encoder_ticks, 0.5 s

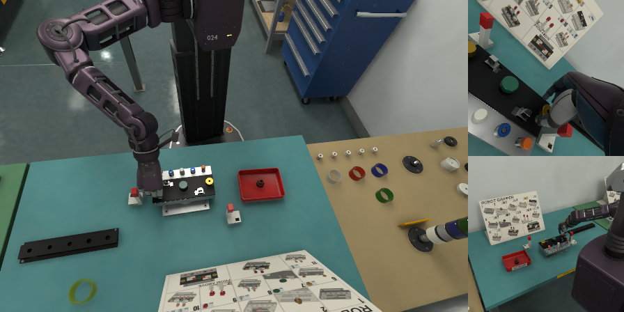R joints 92 67 -115 102 50 -47 66, 527 -330 98, 0 0 -100, 98 -19 0, 19, tips 8 16 104, 13 59 105, 5 37 62, -8 34 55, -18 33 50. Torso joints 691. Base. Camera 831 -290 749, -45 27 -85, 37 92 10
3100,2811,745,3204,2615,1518,2804,19,8,16,104,13,59,105,5,37,62,-8,34,55,-18,33,50,691,0,0,2048

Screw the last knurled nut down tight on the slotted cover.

3109,2860,734,3195,2638,1554,2736,15,12,20,104,13,58,105,5,36,62,-8,34,56,-18,33,50,692,0,1,2049
